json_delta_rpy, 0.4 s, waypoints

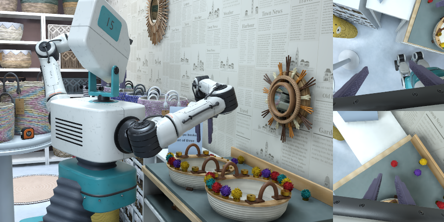R 572 -40 928, 23 11 -97, 40 -92 -1, 40. L 327 296 1156, 0 0 -100, 0 -100 0, 128. Base. Camera -646 -1027 1274, 70 70 -14, 71 -70 2

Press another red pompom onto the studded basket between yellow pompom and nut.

{"right": {"position": {"x": 58.8, "y": 6.5, "z": -40.9}, "rotation": {"roll": 0.0, "pitch": -0.7, "yaw": -2.2}}, "left": {"position": {"x": 0.1, "y": 0.1, "z": 0.0}, "rotation": {"roll": -0.1, "pitch": 0.1, "yaw": 0.0}}}
